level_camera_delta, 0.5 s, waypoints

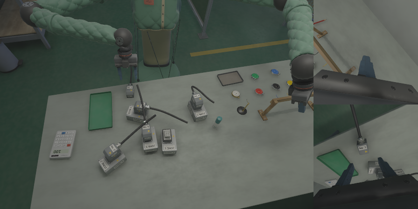R -156 740 641, 2 95 -32, 100 0 5, 69. L 604 649 385, 39 86 -32, -64 0 -77, 0. Camera 875, 0 85 53, 100 1 0

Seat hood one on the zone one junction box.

R494541499498503500500 L500501499
